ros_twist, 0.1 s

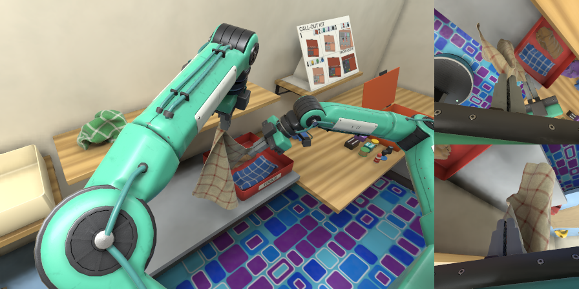R 602 -154 1117, 45 52 -72, -86 48 -18, 2. L 589 -34 1275, 24 -11 -97, 49 -84 22, 2. Base. Camera 183 281 1605, 64 -46 -61, -58 -81 -1

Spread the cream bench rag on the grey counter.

right_twist: {linear: {x: -0.022, y: 0.018, z: 0.018}, angular: {x: -0.22, y: 0.04, z: 0.06}}
right_gripper: {position: 0.000}
left_twist: {linear: {x: -0.020, y: 0.061, z: -0.024}, angular: {x: 0.19, y: -0.07, z: -0.67}}
left_gripper: {position: 0.003}
cmd_vel: {linear: {x: 0.000, y: 0.000}, angular: {z: 0.00}}
